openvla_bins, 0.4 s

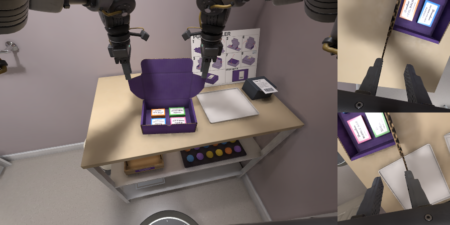R 143 -165 585, 0 67 75, 8 -74 66, 36. L -162 -157 576, 0 67 74, 12 74 -66, 36. Base. Head -4 49. Camera 1409, 0 -66 -75

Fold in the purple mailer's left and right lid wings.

129 120 140 127 118 117 83 131 122 140 127 134 134 83 128 128 128 128 128
